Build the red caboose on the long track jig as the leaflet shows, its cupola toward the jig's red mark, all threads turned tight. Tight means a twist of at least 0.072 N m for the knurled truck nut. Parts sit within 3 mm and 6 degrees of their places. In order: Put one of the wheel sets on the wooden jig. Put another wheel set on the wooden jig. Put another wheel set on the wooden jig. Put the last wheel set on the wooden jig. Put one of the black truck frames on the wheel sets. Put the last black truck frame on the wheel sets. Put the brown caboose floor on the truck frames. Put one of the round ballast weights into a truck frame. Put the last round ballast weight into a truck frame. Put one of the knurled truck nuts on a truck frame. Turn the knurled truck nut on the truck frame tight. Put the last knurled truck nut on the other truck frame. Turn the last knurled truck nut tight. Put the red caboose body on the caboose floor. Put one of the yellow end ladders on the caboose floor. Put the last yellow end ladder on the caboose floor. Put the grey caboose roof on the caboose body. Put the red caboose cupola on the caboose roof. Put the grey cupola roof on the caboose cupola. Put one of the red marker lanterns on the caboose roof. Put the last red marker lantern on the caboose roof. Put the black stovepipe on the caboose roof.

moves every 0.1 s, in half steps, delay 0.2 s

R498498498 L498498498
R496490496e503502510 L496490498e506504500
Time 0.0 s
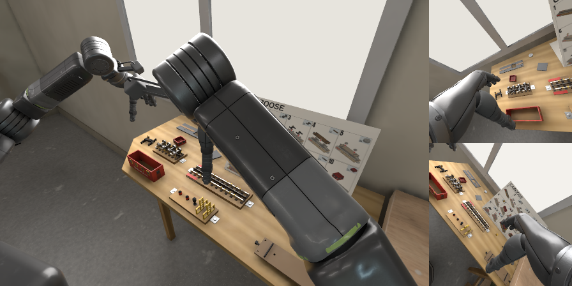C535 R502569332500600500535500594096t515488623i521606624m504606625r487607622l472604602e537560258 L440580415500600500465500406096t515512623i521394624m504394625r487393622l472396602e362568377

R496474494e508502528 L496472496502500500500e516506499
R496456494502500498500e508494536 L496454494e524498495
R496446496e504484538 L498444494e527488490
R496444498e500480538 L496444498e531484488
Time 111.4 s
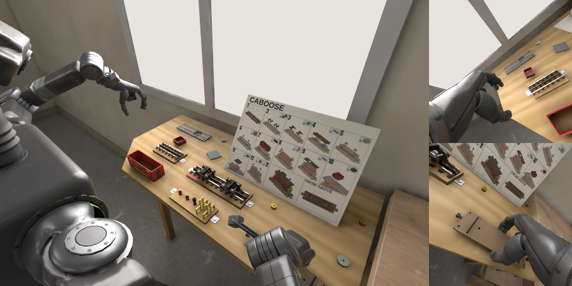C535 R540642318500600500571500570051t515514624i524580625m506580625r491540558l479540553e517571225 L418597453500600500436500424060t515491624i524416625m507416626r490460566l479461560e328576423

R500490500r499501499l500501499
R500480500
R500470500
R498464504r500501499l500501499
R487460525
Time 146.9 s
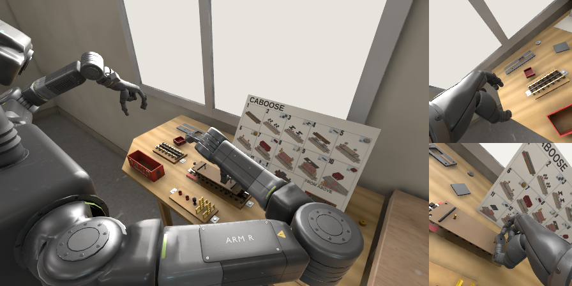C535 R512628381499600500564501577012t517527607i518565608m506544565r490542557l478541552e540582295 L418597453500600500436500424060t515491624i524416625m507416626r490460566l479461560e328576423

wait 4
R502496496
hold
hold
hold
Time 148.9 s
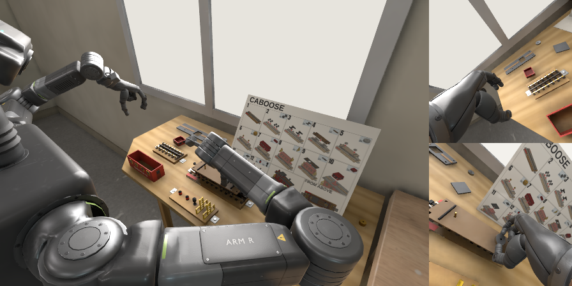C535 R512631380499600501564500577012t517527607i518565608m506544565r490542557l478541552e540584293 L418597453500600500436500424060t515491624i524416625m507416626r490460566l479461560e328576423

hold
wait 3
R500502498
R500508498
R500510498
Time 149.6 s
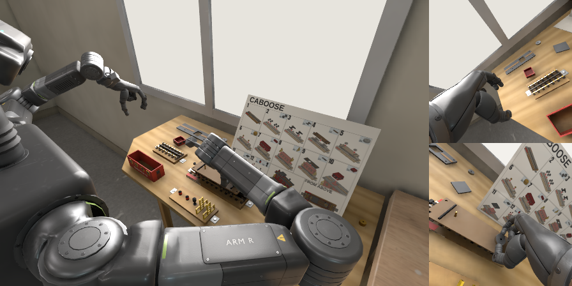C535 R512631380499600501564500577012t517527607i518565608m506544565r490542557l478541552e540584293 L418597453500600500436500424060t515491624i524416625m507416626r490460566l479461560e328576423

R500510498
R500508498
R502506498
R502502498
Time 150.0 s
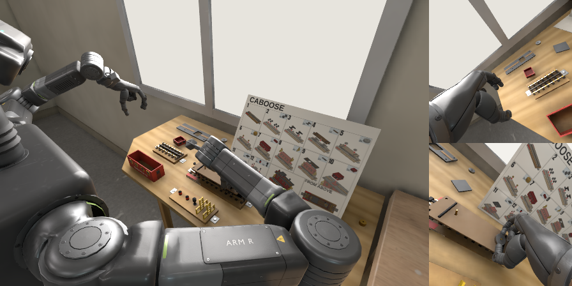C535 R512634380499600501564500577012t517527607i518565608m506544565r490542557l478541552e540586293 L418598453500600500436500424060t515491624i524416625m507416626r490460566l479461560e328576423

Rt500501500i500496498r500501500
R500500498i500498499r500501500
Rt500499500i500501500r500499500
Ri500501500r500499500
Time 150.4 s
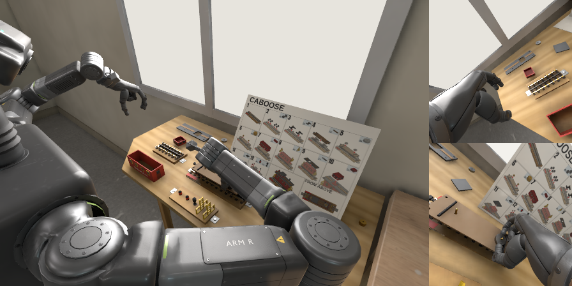C535 R512634380499600501564500577013t517527607i517565608m506544565r490542557l478541552e540586293 L418597453500600500436500424060t515491624i524416625m507416626r490460566l479461560e328576423

Rt500498500i500502500
Rt500497500i500502500
Rt499493501i499507500m500500501r500500501l500499501
Rt499494500i499508499m500499505r500499504l501498503
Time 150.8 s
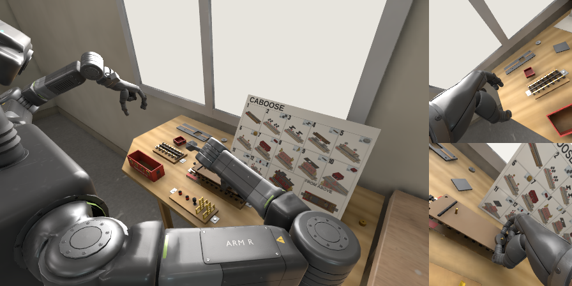C535 R512634380499600501564500577015t517526607i517567608m506544565r490541557l478541552e540586293 L418597453500600500436500424060t515491624i524416625m507416626r490460566l479461560e328576423

Rt499497499i499508499m500499507
Ri500504499m500500506l501498503
R500496498i500499500m500500505r500500502l500500504
R500490498r500500502l500500504
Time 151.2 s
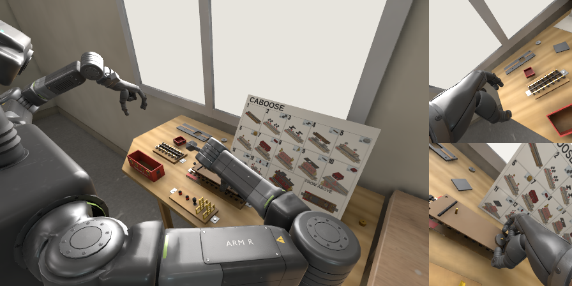C535 R512635380499600501564500577025t516520606i516576607m506543571r491540561l479539555e540586293 L418598453500600500436500424060t515491624i524416625m507416626r490460566l479461560e328576423

R500480498
R500468498r500500502l500500502
R500460496r500500502
R500464496
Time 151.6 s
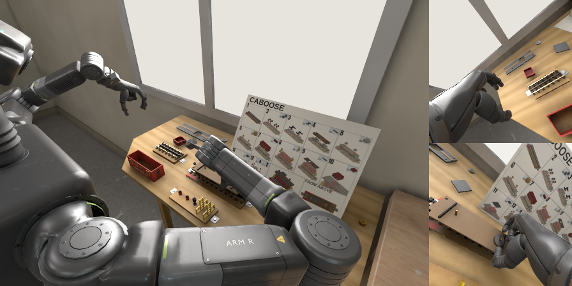C535 R512631380499600502564500577024t516520606i516574607m506543574r491540563l479539559e540585293 L418598453500600500436500424060t515491624i524416625m507416626r490460566l479461560e328576423

R500472498r499500502
hold
R500494498
hold
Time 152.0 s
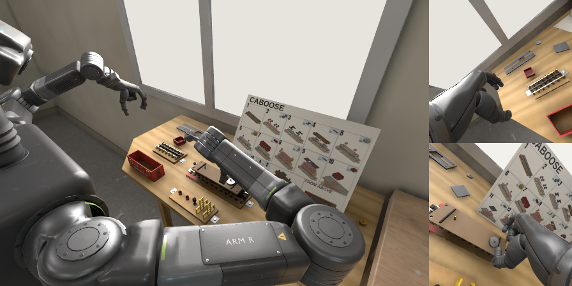C535 R512626380499600502564500577023t516520606i516574607m506543574r490540566l478539560e540582294 L417597453500600500436500424060t515491624i524416625m507416626r490460566l479461560e328576423

hold
Li499499500m500501500
Lt500505501i498493501m499512496
Lt500512500i495486500m498530480
Lt500518499i494482499m499537462
Lt500516498i494486498m501527458
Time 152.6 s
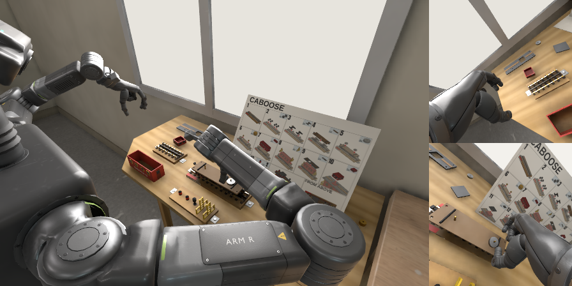C535 R512625380499600501564500577023t516520606i516574607m506543574r490540566l478539560e540582294 L418597453500600500436500424062t515496625i522409626m505429620r490460566l479461560e328576423

Li496493498m501512472
hold
Lm500501494
hold
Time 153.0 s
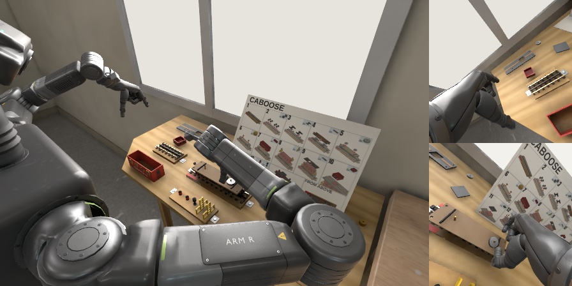C535 R512625380499600501564500577023t516520606i516574607m506543574r490540566l478539560e540582294 L418597453500600500436500424071t515512623i516395624m506457579r490460566l479461560e328576423

hold
hold
R517486483e503486480 L526508500t500495501i499504501
R534472466e507478451 L556522503t500489501i499512501
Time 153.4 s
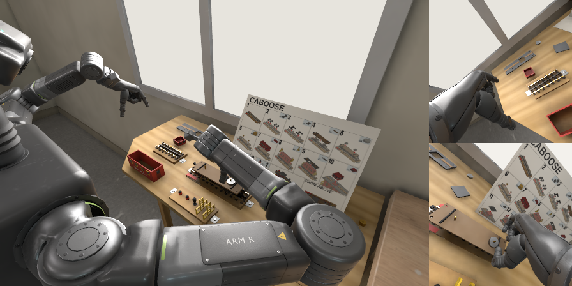C535 R512626380499600501564500577023t516520606i516574607m506543574r490540566l478539560e540582294 L418597453500600500436500424071t515512623i516395624m506457575r490460566l479461560e328576423

R555458447500502500500e506474428 L586536505t500485501i500517498
R564452436e501474416 L601540508t500487497i500514495
R570444432 L609544510t500489491i500512487
R570444430 L607544510t501487483i501511485
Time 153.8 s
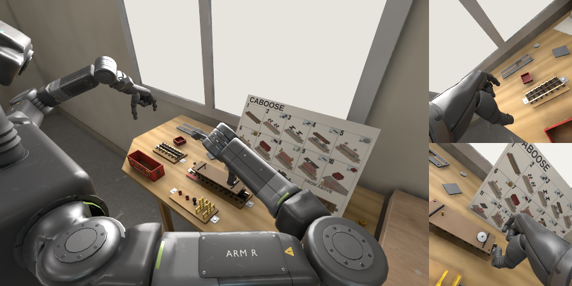C535 R521618371499600501565499576023t516520606i516574607m506543574r490540566l478539560e541577280 L433604455500600499435499424048t515497624i515412623m506457575r490460566l479461560e342580430

R568442430498500498500 L607544510i501510488
R568444432 L607546510t500493491i501503494
R568444432 L607546510t499496497i500502499
R566448434 L607546512t499500500i500501500m500500499
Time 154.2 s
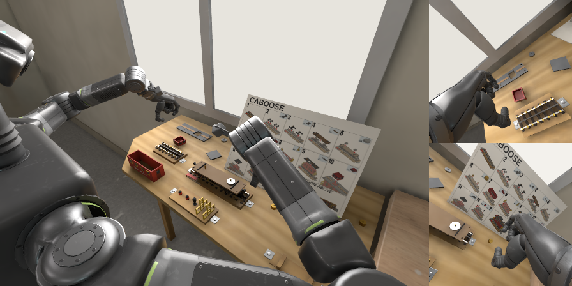C535 R536607357500600501565500576023t516520606i516574607m506543574r490540566l478539560e539573262 L455614457499600499435499424029t516484608i516424607m506457575r490460566l479461560e363586436

R553454445 L607544512t500498499i501505499m500500498r500500499l500500499e600514498
R538466460 L605544512i500501500m500500499r500500501l500499500
R519480479 L605544514l500499500
R506490492 L605546512r500500501l500500501
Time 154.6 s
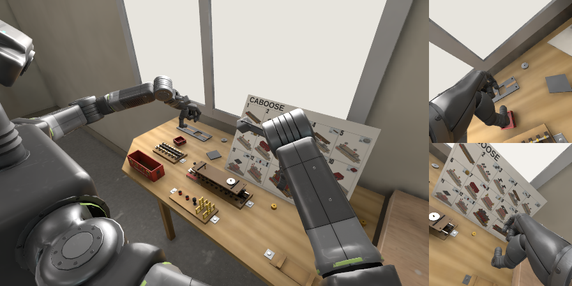C535 R547598346500600501565500576023t516520606i516574607m506543574r490540566l478539560e535572251 L477624459499600499436499424025t516482607i517427607m506457574r490460565l479461559e384589435

L605544512
L601542512
L587536511
L565528508
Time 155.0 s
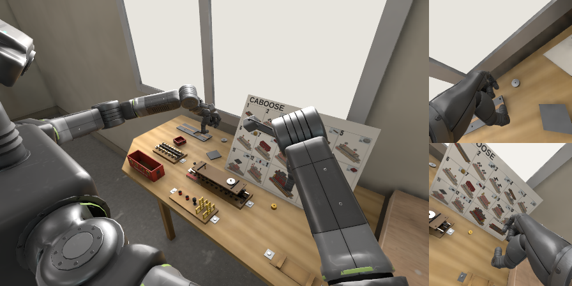C535 R549597345500600500565500576023t516520606i516574607m506543574r490540566l478539560e534572250 L500633462499600499435499424025t516481606i516426608m506457574r490460566l479461560e406592429

L532518506504500498500
L510510505
L496504504
hold
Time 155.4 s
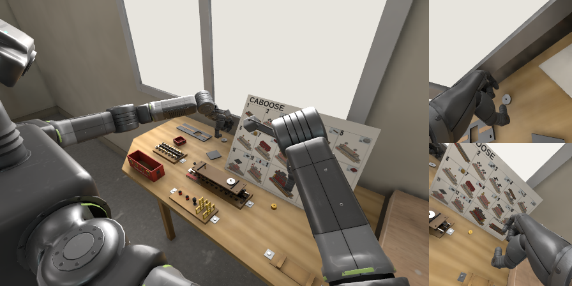C535 R549597345500600500565500576023t516520606i516574607m506543574r490540566l478539560e534572250 L509638463499600500435500424025t516481606i516426608m506457574r490460566l479461560e416592423

hold
hold
L498498500
R496498500
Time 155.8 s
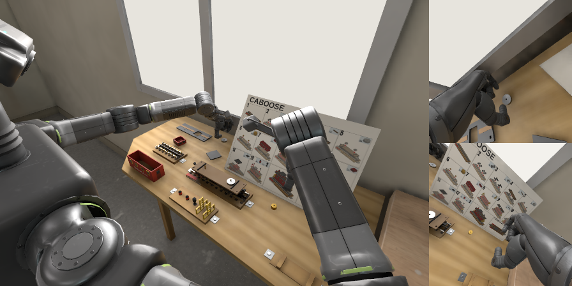C535 R548597345500600500565500576023t516520606i516574607m506543574r490540566l478539560e534572250 L509639463500600501435500424025t516481606i516426608m506457574r490460566l479461560e416592423

R494498502
hold
hold
hold
hold
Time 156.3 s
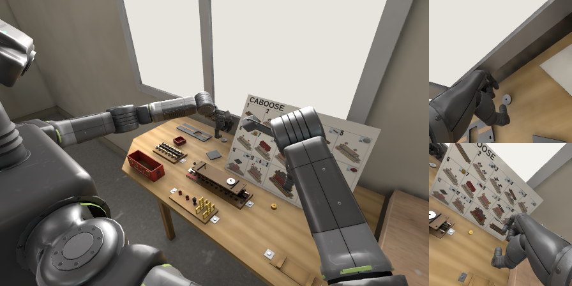C535 R548597345500600500565500576023t516520606i516574607m506543574r490540566l478539560e534572250 L509639463500600501435500424025t516481606i516426608m506457574r490460566l479461560e416592423

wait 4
L494498500
hold
hold
hold
L496512500
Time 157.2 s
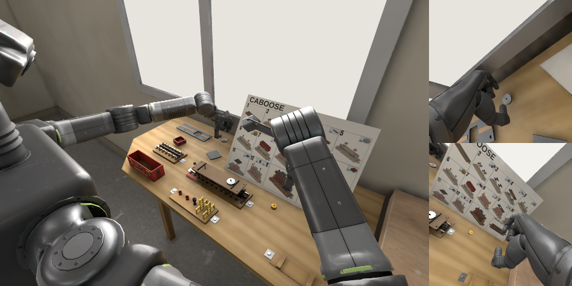C535 R548597345500600500565500576023t516520606i516574607m506543574r490540566l478539560e534572250 L508639463500600501435500424025t516481606i516426608m506457574r490460566l479461560e416593423

L496526500
L496536500498500500500
L496534500t500498500i500503500
L496526498t501495500i501505500
L496514498
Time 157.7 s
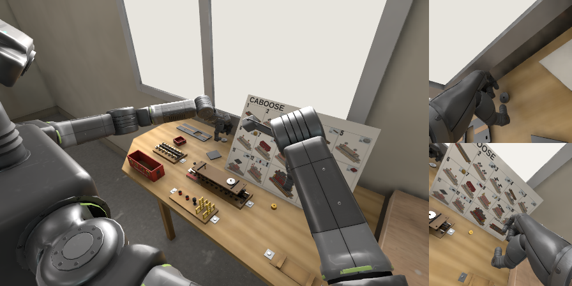C535 R548597345500600500565500576023t516520606i516574607m506543574r490540566l478539560e534572250 L508644463500600500435500424025t516481606i516426608m506457574r490460566l479461560e416596422

L498504500i501505500
Li500505500
Lt500498500i500505500
Lt500497500i500505500
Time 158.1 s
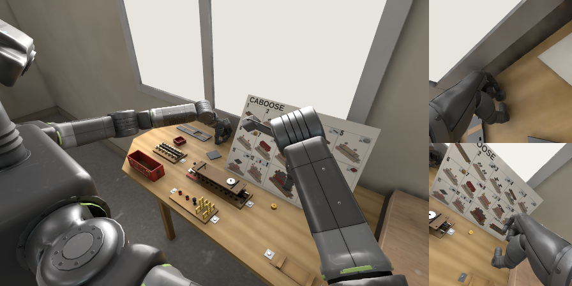C535 R548597345500600500565500576023t516520606i516574607m506543574r490540566l478539560e534572250 L508648463500600500435500424017t517476606i517432608m506457574r490460566l479461560e416597422

Lt500496500i500502500
Lt500500499r500500499l500500499
Lt501498498i501504498m500500498r500500497l500500497
Lm500500497l501500497
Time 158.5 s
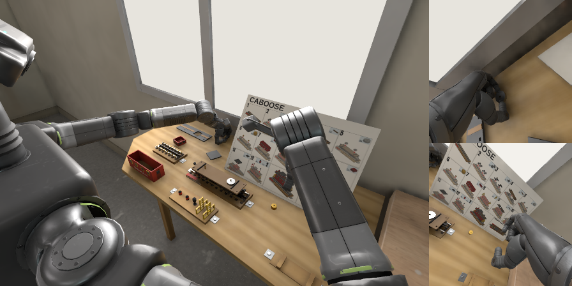C535 R548597345500600500565500576023t516520606i516574607m506543574r490540566l478539560e534572250 L508647463500600500435500424014t517475607i517435608m506457574r490460566l479461560e416597422

Lt501496499i501505498r500500497
Lt500497500m501500497r500500497l501499497
Lm501500497
Lm500500497r500500497
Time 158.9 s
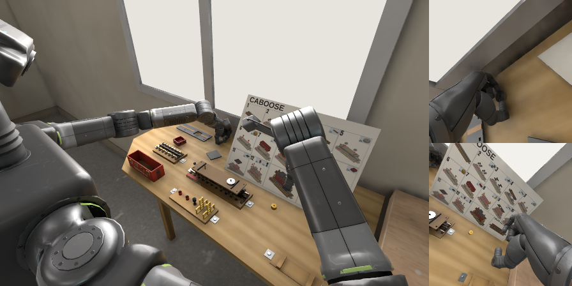C535 R548597345500600500565500576023t516520606i516574607m506543574r490540566l478539560e534572250 L508648463500600500435500424013t518474606i518435608m506457571r490460563l479461557e416597422

Lm500500497r500500497l500500498
hold
Lm500499498r499499498l500499498
hold
